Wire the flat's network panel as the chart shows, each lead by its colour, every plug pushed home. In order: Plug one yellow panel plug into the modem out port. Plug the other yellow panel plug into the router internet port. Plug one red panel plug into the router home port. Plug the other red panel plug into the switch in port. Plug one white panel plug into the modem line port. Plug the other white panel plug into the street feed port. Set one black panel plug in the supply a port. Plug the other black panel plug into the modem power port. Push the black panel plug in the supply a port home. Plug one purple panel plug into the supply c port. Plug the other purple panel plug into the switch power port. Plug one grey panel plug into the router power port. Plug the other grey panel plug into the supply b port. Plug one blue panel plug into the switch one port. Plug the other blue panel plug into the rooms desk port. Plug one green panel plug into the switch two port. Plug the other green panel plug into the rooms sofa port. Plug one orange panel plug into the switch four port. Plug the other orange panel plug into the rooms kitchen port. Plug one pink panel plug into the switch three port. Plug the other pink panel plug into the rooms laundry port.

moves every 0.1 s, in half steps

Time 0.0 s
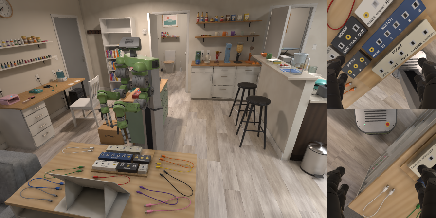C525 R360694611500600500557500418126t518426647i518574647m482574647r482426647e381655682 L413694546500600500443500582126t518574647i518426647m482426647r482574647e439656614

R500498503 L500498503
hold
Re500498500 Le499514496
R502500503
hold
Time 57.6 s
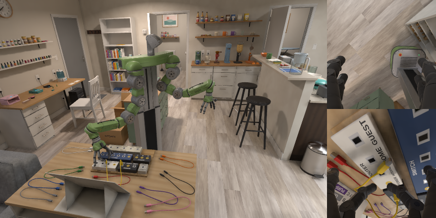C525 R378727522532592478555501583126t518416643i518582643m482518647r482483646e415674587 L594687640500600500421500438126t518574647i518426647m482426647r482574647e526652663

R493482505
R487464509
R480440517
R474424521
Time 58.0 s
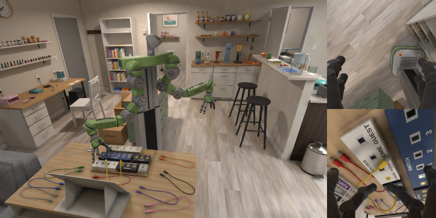C525 R375718524532592478555501583126t518416643i518582643m482518647r482483646e414671587 L594687640500600500421500438126t518574647i518426647m482426647r482574647e526652663

R466402524
R466396524505500504500
R484428512519500523500
R508474494536502543500
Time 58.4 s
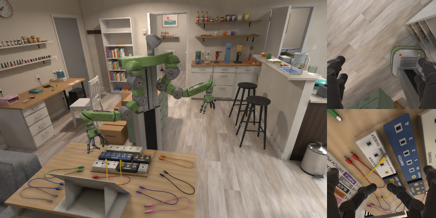C525 R370702527522596485555500583126t518416643i518582643m482518647r482483646e411663585 L594687640500600500421500438126t518574647i518426647m482426647r482574647e526652663

R528506477544504555500
R535518470546504558500
R540524466546504558500
R540526466545504559500
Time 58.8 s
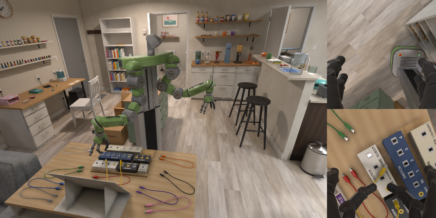C525 R376706522481597517559497581126t518416643i518582643m482518647r482483646e420666578 L595687640500600500421500438126t518574647i518426647m482426647r482574647e526652663

R539526469543502560500
R538526470543502560500
R533524474540504555500
R526524479535504549500
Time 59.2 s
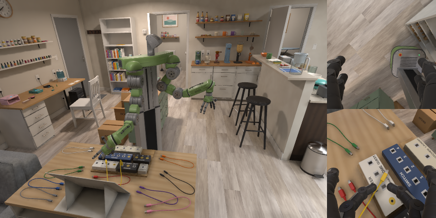C525 R382711516447572544562498578126t518416643i518582643m482518647r482483646e428667566 L595687640500600500421500438126t518574647i518426647m482426647r482574647e526652663

R517524486529502541500
R511524492522502534500
R508522497514502522500
R504518499509500513500
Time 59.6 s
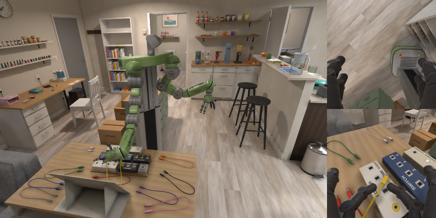C525 R384715514434552554564500577126t518416643i518582643m482518647r482483646e432665556 L595687640500600500421500438126t518574647i518426647m482426647r482574647e526652663

R503510500505500507500
Re500474490
R500500503e500476493 Le502502499
hold
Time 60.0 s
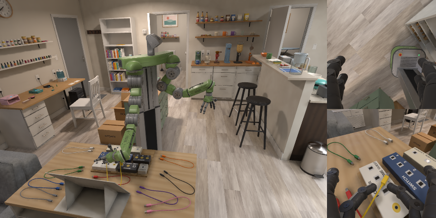C525 R385716514433550555563500577126t518416643i518582643m482518647r482483646e432662553 L594687640500600500421500438126t518574647i518426647m482426647r482574647e526652663

hold
Rt500503501m500504500r500496500
Rt500501500
Rm500503500
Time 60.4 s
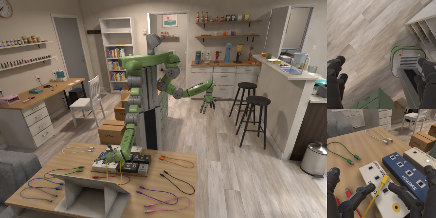C525 R384716514433550555563500577126t518418643i518582643m482521647r482479646e432661553 L594687640500600500421500438126t518574647i518426647m482426647r482574647e526652663

hold
Rt500499500
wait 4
R491508509e499520508
R484520516t500501500e495524513
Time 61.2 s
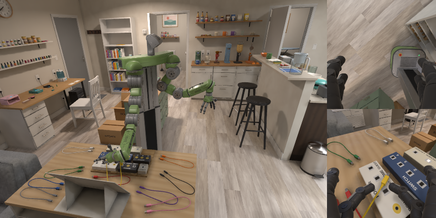C525 R383718515433550555563500577126t518417643i518582643m482521647r482479646e432662554 L595688640500600500421500438126t518574647i518426647m482426647r482574647e526652663

R475536523
R472540523
R480544520
R491538509
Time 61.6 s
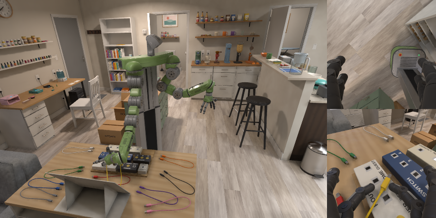C525 R379726519433550555564500577126t518418643i518582643m482521647r482479646e430666555 L594687640500600500421500438126t518574647i518426647m482426647r482574647e526652663

R500530503
R501520502
R501510502499498498500
hold
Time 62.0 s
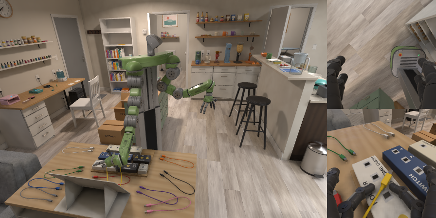C525 R379730519433550555563500578126t518418643i518582643m482522647r482479646e430665554 L595687640500600500421500438126t518574647i518426647m482426647r482574647e526652663

Rm500499500
R500502503r500500501
Rm500491500r500508501
Rm500482498r500517498
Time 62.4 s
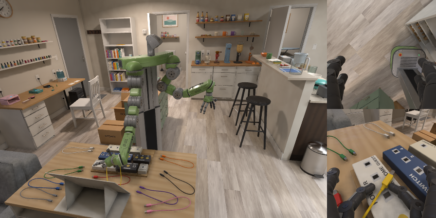C525 R379730519433550554563500578126t518418643i518582643m482517647r482481647e430666554 L595687640500600500421500438126t518574647i518426647m482426647r482574647e526652663

Rm500484498r500516498
Rm500489498
Rm500492498
Rt500499500m500490497
